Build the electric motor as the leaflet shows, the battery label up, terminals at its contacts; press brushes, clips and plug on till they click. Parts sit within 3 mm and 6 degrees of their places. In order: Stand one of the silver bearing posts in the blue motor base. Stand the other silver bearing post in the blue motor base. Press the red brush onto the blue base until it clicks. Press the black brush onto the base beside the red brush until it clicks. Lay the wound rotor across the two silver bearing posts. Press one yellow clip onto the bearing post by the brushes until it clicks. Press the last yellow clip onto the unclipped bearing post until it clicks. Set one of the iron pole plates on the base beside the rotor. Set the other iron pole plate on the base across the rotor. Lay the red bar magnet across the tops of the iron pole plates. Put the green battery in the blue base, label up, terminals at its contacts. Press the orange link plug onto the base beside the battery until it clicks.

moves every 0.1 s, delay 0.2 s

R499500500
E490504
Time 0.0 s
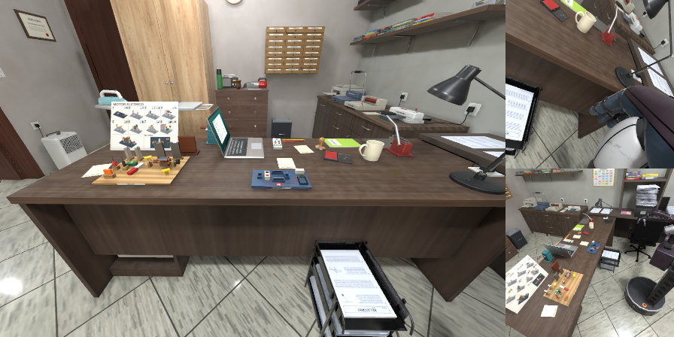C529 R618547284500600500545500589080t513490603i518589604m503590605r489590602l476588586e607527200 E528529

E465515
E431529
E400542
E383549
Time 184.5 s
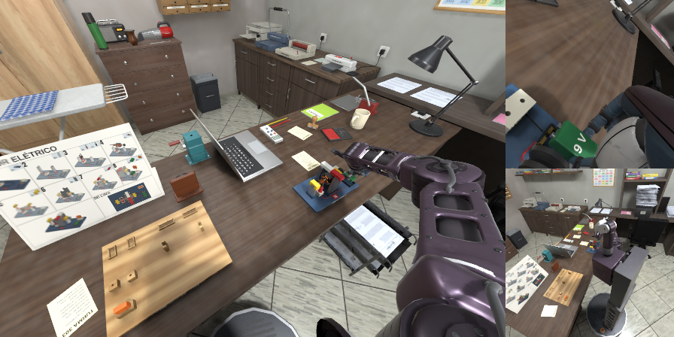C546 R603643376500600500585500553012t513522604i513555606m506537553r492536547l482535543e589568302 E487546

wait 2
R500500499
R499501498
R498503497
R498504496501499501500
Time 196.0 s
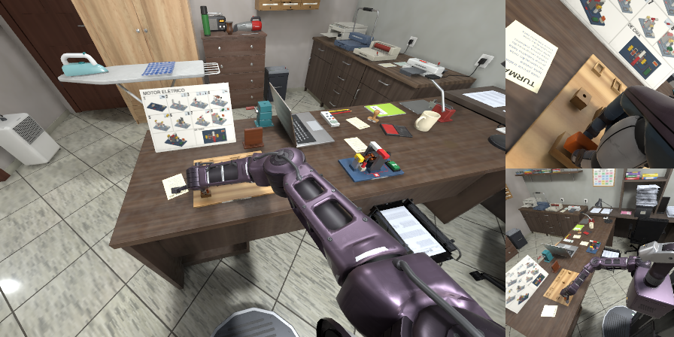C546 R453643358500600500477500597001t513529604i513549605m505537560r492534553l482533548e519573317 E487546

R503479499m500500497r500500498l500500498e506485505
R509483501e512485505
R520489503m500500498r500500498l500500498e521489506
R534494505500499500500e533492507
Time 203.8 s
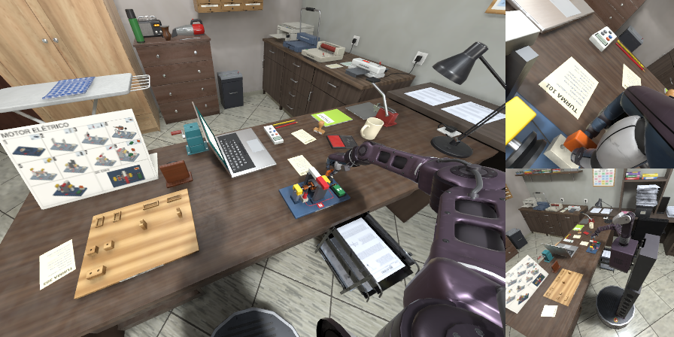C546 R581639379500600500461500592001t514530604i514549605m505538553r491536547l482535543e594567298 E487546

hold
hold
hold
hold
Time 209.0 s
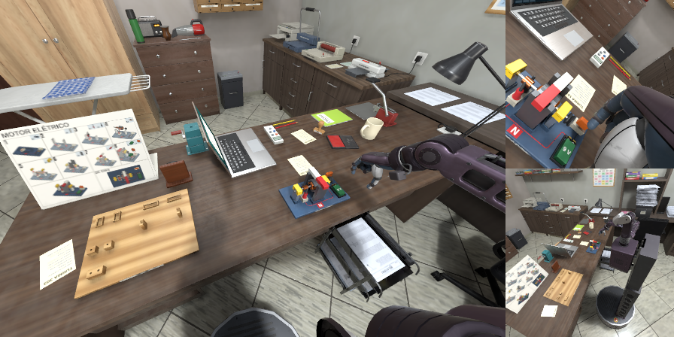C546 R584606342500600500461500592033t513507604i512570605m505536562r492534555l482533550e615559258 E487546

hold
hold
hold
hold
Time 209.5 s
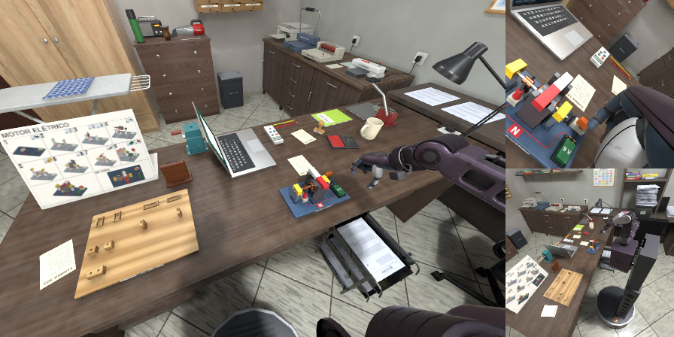C546 R584606342500600500461500592033t513507604i512570605m505536562r492534555l482533550e615559258 E487546

done
